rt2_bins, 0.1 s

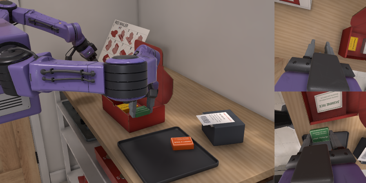R 464 -190 104, 2 21 -98, 100 -8 0, 59. L 508 239 145, 50 -3 -86, -6 -100 0, 36. Base. Camera -72 -1025 596, 49 78 -39, 84 -54 -3

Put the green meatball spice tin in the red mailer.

0 141 145 133 128 128 128 101 128 128 128 128 128 128 158 128 128 128
